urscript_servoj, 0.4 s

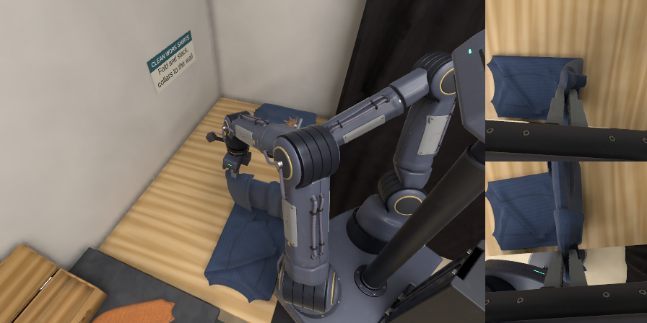R joints -39 18 15 118 -27 53 40, 299 23 293, 18 11 -98, 50 -87 0, 8. L joints -55 33 -46 96 -2 60 43, 466 117 294, 10 6 -99, 49 -87 -1, 5. Torso joints 580. Base. Camera -23 422 980, 55 -38 -74, -61 -79 -5
servoj([-0.6775, 0.3059, 0.2617, 2.0649, -0.4649, 0.9223, 0.6908]) # right
rq_move(237) # right
servoj([-0.9623, 0.5737, -0.8048, 1.6755, -0.0301, 1.0406, 0.7586]) # left
rq_move(242) # left
set_torso([0.580])
set_base([0.000, 0.000, 0.0000])

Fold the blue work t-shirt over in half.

rq_move(245) # right
rq_move(255) # left
set_base([-0.007, 0.012, -0.0010])
